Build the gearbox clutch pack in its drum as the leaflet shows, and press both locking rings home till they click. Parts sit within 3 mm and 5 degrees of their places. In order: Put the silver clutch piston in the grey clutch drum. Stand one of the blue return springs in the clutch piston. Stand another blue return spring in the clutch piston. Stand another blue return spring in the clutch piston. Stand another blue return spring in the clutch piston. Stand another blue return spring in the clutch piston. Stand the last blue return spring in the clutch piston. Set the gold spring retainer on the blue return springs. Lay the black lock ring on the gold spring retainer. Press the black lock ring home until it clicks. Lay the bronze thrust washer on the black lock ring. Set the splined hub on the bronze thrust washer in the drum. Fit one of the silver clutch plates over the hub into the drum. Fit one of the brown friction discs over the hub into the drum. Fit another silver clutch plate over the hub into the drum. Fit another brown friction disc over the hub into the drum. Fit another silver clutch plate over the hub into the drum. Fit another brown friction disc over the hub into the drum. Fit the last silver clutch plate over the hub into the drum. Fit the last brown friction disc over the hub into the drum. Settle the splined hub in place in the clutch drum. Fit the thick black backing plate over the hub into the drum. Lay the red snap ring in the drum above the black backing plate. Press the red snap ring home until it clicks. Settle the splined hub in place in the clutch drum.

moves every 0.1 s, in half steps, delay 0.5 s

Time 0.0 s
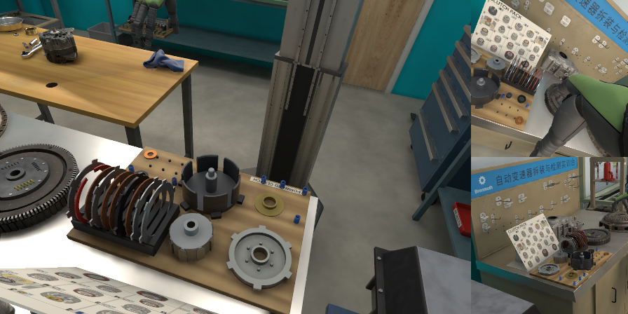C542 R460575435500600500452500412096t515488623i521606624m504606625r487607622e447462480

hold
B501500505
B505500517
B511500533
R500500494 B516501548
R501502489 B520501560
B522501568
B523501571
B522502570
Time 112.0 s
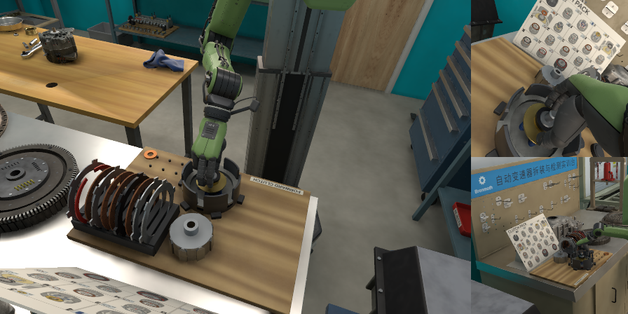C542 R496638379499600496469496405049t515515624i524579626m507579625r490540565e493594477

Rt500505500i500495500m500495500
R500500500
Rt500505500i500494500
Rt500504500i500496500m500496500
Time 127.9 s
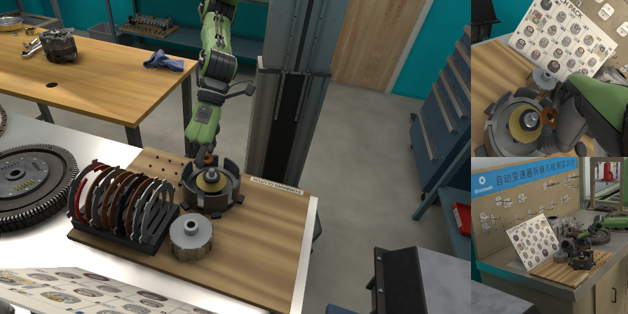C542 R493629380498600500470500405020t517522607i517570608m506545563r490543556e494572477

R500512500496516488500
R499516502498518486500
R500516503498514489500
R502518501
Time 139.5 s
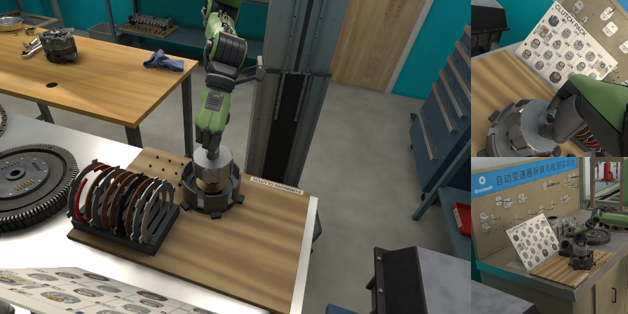C542 R496619378493600501479499402014t516526624i516566625m507545563r490543555e495573475

R502520501
R502518501
R501506498
hold
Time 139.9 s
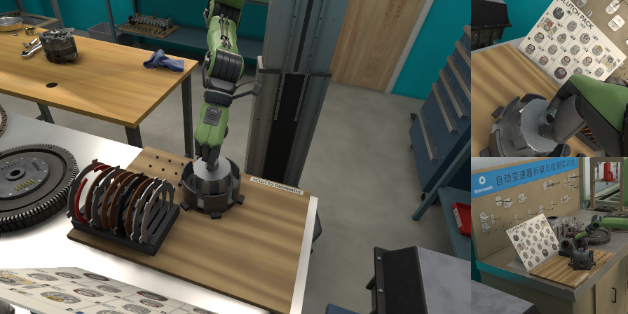C542 R496628378495600501479500402014t516526624i516566625m507545563r490543555e497573475

R502496501
hold
R500496500500504497500
R500496500502510494500
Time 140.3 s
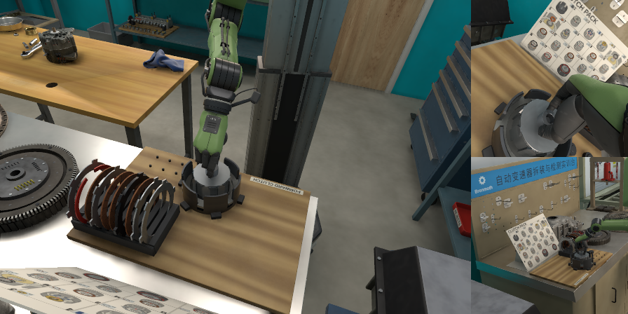C542 R496633378495600502479501402014t516526624i516565625m507545563r490543555e498574474

R500496500502510494500
hold
hold
R503500500t502529490i503474490
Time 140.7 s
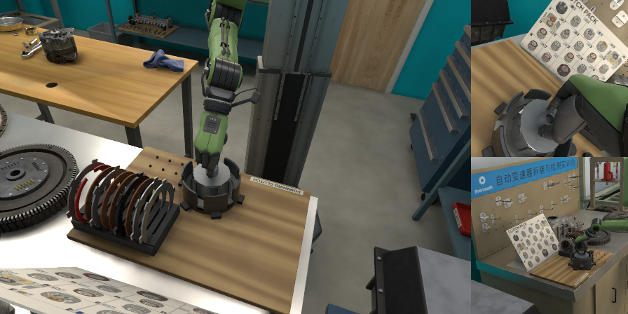C542 R496633378495600501478500402014t516526624i516565625m507545563r490543555e498574474

Rt501510498i501491498
R502500501t500499500i501501500
Rt500498500i501502500
Rt500497500i501503500
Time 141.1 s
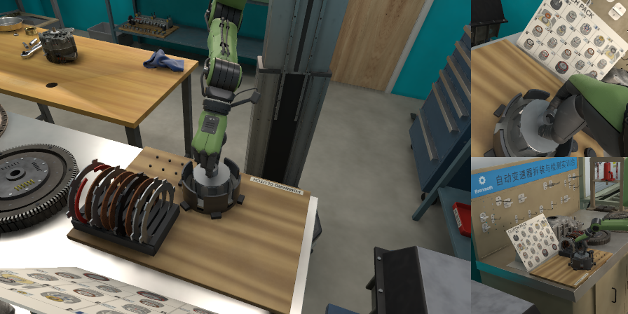C542 R496633378499600502473502404014t516526624i516566625m507545563r490543555e498574474

Rt500497500i500504500
Rt500491499i500509500m500499505r500498505
Rt500494500i500507500m500499506r500499505
Rm500500506r500500506
